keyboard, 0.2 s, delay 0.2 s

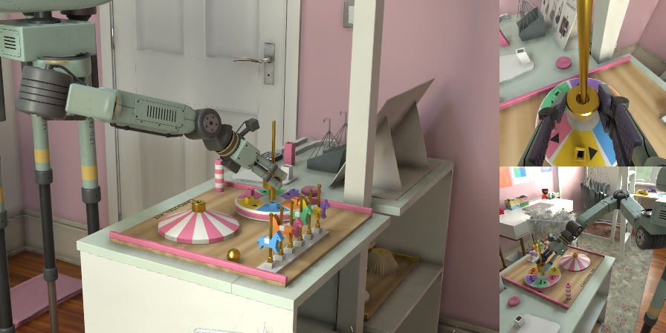R 58 505 1643, 66 61 44, 55 0 -83, 46. Base. Camera 1364, 0 28 96, 100 -1 0

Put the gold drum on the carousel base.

> f11 x9
